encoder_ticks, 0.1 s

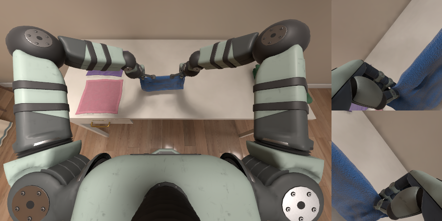R joints 114 10 37 93 31 18 -12, 594 -93 979, 5 1 -100, 100 6 5, 0, tips 14 30 104, 18 42 105, 3 41 106, -11 38 102. L joints 112 18 42 97 41 22 -12, 583 134 979, 4 1 -100, -100 -5 -4, 0, tips 14 -31 104, 19 -43 106, 3 -40 106, -11 -38 102. Torso joints 837. Base. Head 0 66. Camera 116 0 1546, 40 0 -91, 0 -100 0
3342,2165,2466,3104,2406,2251,1912,0,14,30,104,18,42,105,3,41,106,-11,38,102,3323,2252,2530,3148,2512,2303,1916,0,14,-31,104,19,-43,106,3,-40,106,-11,-38,102,837,0,0,2048,2047,2798

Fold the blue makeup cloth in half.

3316,2149,2457,3020,2383,2216,1881,0,17,63,86,15,20,94,5,30,100,-11,38,102,3302,2232,2523,3067,2483,2272,1879,0,17,-62,88,15,-21,94,4,-30,99,-11,-38,102,837,0,0,2048,2047,2798
